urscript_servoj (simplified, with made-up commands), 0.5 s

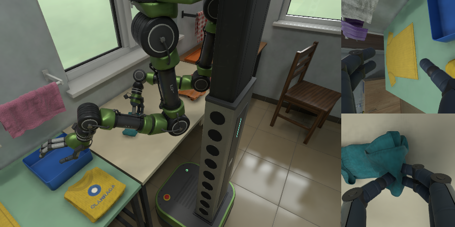R joints -28 1 97 42 -86 106, 403 44 205, -1 6 -100, 24 -97 -6, 5, tips 0 -12 142, 12 10 145, -12 11 144. L joints 58 -15 134 10 -96 2, 333 561 388, 57 69 -44, -14 -45 -88, 70, tips 0 44 146, 12 -44 147, -12 -43 147. Torso joints 658. Base. Camera -326 715 979, 46 -64 -62, -82 -57 -3
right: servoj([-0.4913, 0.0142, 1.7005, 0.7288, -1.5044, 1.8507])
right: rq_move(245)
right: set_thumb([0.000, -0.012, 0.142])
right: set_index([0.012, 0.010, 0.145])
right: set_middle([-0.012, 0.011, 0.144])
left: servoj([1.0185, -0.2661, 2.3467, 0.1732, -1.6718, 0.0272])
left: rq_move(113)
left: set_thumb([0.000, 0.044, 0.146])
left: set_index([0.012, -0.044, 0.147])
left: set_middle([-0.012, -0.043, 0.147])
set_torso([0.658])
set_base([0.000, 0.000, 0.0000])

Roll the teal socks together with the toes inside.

right: servoj([-0.6908, 0.0980, 1.6704, 0.4221, -1.5505, 2.0604])
right: rq_move(255)
right: set_thumb([0.000, 0.007, 0.132])
right: set_index([0.012, -0.006, 0.138])
right: set_middle([-0.012, -0.005, 0.138])
left: set_thumb([0.000, 0.044, 0.145])
left: set_middle([-0.012, -0.044, 0.147])
